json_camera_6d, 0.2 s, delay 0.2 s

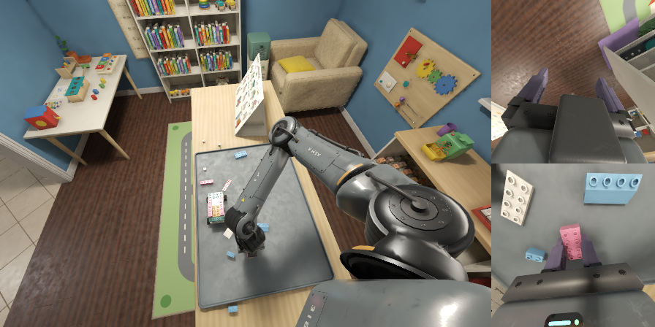R 18 339 739, 0 53 85, 99 -13 9, 30. L -390 851 331, 0 53 85, 58 -69 44, 94. Base. Head -55 58. Camera 832, 0 -53 -85
{"right": {"position": [0.018, 0.339, 0.739], "rotation": [-0.159, -0.837, 0.523, 0.987, -0.134, 0.086], "gripper": 0.030}, "left": {"position": [-0.390, 0.851, 0.331], "rotation": [-0.818, -0.486, 0.308, 0.575, -0.691, 0.437], "gripper": 0.094}, "base": [0.000, 0.000, 0.000], "head": [-0.958, 1.007]}

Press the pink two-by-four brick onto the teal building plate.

{"right": {"position": [-0.010, 0.284, 0.724], "rotation": [-0.426, -0.767, 0.480, 0.905, -0.361, 0.226], "gripper": 0.000}, "left": {"position": [-0.389, 0.851, 0.331], "rotation": [-0.818, -0.486, 0.308, 0.575, -0.691, 0.437], "gripper": 0.094}, "base": [0.000, 0.000, 0.000], "head": [-0.958, 1.007]}
